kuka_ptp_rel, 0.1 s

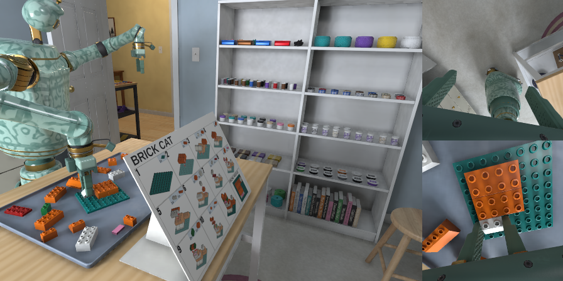R joints 71 95 -86 112 -119 78 -33, 338 -503 30, 0 0 -100, 49 -87 0, 30. L joints 123 60 -91 95 158 -140 105, 479 352 323, -1 0 -100, 23 -97 0, 110. Torso joints 281. Base. Camera 567 -1284 462, 20 92 -34, 98 -20 2

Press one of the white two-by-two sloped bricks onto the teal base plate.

R: GRIP(45.5)
